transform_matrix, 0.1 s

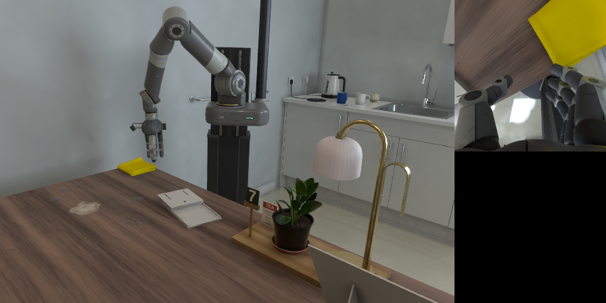R 118 -355 101, 8 6 -99, -98 -15 -9, 71, tips 0 -48 176, 30 47 178, 0 47 178, -30 46 178. Base. Camera 1709 11 616, -96 -1 -29, -2 100 3
matrix: 0.151 -0.985 0.085 0.118 -0.987 -0.146 0.062 -0.355 -0.048 -0.093 -0.994 0.101; gripper: 0.071; thumb: 0.000 -0.048 0.176; index: 0.030 0.047 0.178; middle: 0.000 0.047 0.178; ring: -0.030 0.046 0.178
base: 0.000 0.000 0.000

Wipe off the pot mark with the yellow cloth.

matrix: -0.102 -0.993 0.066 0.098 -0.994 0.104 0.024 -0.386 -0.030 -0.064 -0.998 0.098; gripper: 0.072; ring: -0.030 0.047 0.178
